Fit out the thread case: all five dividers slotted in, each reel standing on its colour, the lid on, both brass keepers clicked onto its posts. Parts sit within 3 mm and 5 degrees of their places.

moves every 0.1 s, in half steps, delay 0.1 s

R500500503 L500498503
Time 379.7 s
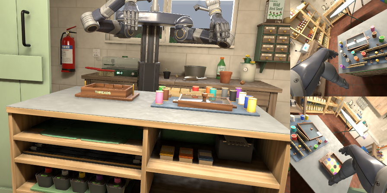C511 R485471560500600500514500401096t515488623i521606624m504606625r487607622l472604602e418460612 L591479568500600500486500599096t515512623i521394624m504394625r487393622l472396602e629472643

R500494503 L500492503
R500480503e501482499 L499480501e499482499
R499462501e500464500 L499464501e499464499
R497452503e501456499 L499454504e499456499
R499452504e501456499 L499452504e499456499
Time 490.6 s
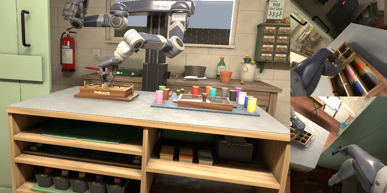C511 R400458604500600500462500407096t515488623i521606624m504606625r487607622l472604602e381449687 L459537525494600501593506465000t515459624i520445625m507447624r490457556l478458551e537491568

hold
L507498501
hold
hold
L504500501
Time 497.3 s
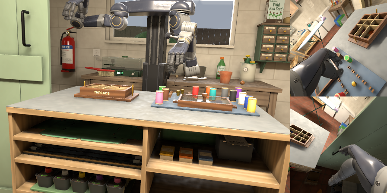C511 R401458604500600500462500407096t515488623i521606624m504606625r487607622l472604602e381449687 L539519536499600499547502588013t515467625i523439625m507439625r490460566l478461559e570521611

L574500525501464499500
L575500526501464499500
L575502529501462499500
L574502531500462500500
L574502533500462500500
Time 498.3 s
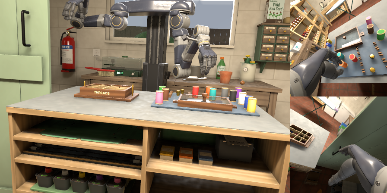C511 R401458604500600500462500407096t515488623i521606624m504606625r487607622l472604602e381449687 L579520554499600499477500597013t515467625i523439625m507439625r490460566l478461559e558526628

L577506550501462499500
L577508553501464499500
L577506556500464500500
L577506559500462500500
L577508559501462499500
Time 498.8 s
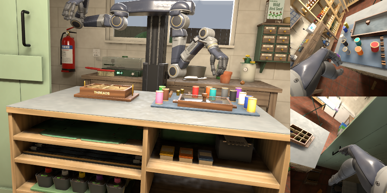C511 R401458604500600500462500407096t515488623i521606624m504606625r487607622l472604602e381449687 L602522570500600499441500581013t515467625i523439625m507439625r490460566l478461559e553526631

L578508560501462499500
L577508562500462500500
L577508562500462500500
L577508562501462499500
L571506556501466499500
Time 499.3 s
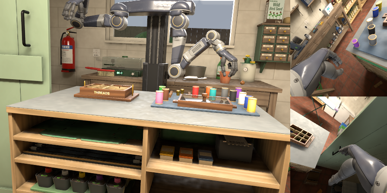C511 R401458604500600500462500407096t515488623i521606624m504606625r487607622l472604602e381449687 L621524585500600500418500558013t515467625i523439625m507439625r490460566l478461559e554526630

L557506545500472500500
L538504529500482500500
L517502514500492500500
L506500506
hold
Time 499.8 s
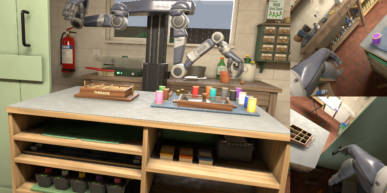C511 R401458604500600500462500407096t515488623i521606624m504606625r487607622l472604602e381449687 L630525592500600500411500545013t515467625i523439625m507439625r490460566l478461559e556526629

hold
hold
L500500500
L500502500
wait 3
B496497498
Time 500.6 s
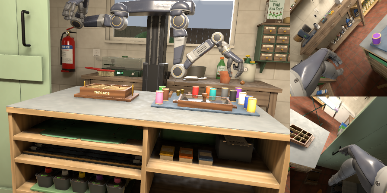C511 R401458604500600500462500407096t515488623i521606624m504606625r487607622l472604602e381449687 L629525592500600500411500546013t515467625i523439625m507439625r490460566l478461559e556526629

B486490491
L500498506 B474481483
B464474478
B461472476
B465475478
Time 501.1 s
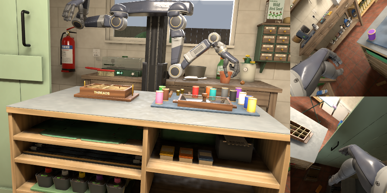C511 R394457624500600500458500409096t515488623i521606624m504606625r487607622l472604602e379449713 L622525600500600500414500550013t515467625i523439625m507439625r490460566l478461559e550526644

B476483485
B490493494
L506510480503500500500
hold
hold
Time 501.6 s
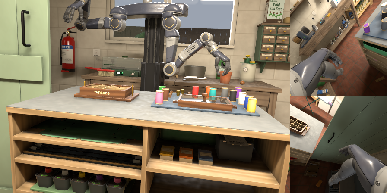C511 R391457638500600500454500411096t515488623i521606624m504606625r487607622l472604602e378449723 L617525606500600500415500553013t515467625i523439625m507439625r490460566l478461559e547526650

hold
hold
hold
hold
hold
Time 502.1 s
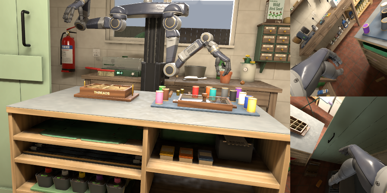C511 R390457640500600500454500411096t515488623i521606624m504606625r487607622l472604602e378449723 L616525607500600500415500553013t515467625i523439625m507439625r490460566l478461559e547526650

hold
Li501499500
Lt500505501i501493502m499503498
Lt500518502i499479503m499513485
Lt500533501i495466501m499518467
